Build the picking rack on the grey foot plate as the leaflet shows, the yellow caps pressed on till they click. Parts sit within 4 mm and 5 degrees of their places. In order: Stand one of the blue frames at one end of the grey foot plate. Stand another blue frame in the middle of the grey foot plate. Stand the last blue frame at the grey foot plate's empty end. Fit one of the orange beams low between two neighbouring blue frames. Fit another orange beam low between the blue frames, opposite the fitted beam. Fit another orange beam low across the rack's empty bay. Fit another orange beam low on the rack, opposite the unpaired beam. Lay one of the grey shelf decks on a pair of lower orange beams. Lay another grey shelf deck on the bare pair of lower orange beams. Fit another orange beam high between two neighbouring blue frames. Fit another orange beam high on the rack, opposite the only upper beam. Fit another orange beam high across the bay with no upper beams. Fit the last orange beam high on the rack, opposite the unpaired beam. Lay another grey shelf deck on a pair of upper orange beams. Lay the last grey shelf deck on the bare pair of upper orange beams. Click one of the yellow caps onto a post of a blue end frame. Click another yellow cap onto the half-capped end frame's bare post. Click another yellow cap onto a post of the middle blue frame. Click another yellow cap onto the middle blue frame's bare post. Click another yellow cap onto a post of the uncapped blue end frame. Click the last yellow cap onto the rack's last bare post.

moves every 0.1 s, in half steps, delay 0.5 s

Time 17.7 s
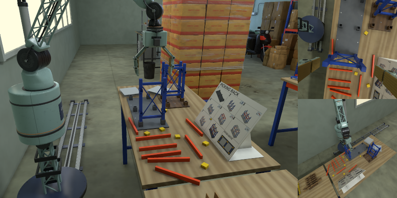C522 R509583556501600500598499521176e414429568

R547504600504502498500
R544504599
R544504599
R547504600
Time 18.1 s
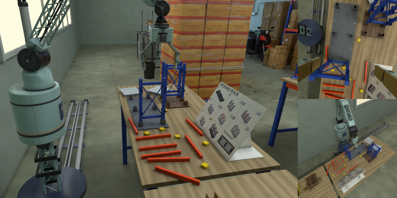C522 R518580576500600499598501521176e418432578

R545504601
R544504599
R544506599
R544508599
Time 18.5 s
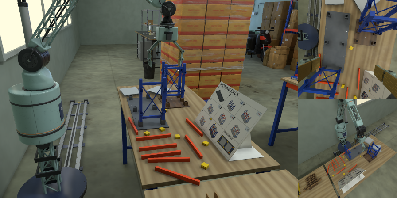C522 R528581597500600499598501520176e426437588

R542508595
R537508585
R532508574502498498500
R525508558
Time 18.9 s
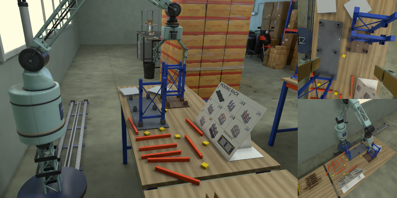C522 R538581619499600499598501520176e433444599

R520508545
R510504527
R507502517
hold
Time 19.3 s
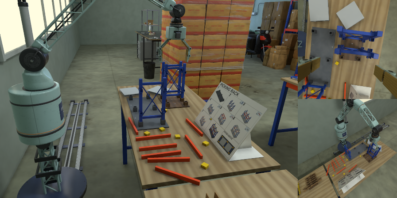C522 R546583638499600499598501520176e440452610

hold
hold
hold
R500512502
